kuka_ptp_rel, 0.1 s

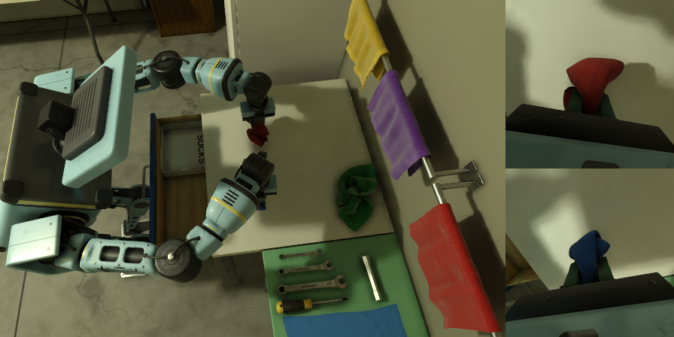R joints 135 22 -91 68 -84 95 -38, 638 -149 181, 0 0 -100, 100 -10 0, 23. L joints 134 10 -89 45 93 -97 -53, 685 128 182, 0 1 -100, 100 3 0, 21. Torso joints 253. Base. Camera 566 -549 1212, 6 44 -90, 99 -16 -1

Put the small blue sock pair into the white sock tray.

R: PTP_REL {A1 0.27, A2 0.21, A3 0.17, A4 0.56, A5 0.18, A6 0.30, A7 0.39}
R: GRIP(21.9)
L: PTP_REL {A1 0.19, A2 0.55, A3 0.18, A4 1.11, A5 0.08, A6 -0.26, A7 0.59}
L: GRIP(19.2)
